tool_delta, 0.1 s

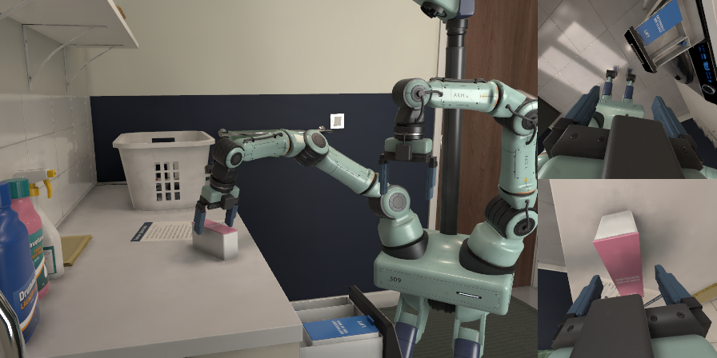R -158 350 1167, -23 94 25, -74 0 -67, 94. L 316 218 981, 0 100 0, -84 0 54, 94. Camera 1332, 0 19 98, 100 1 0

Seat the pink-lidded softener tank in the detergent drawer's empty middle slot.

R500500500500500500460 L500500500
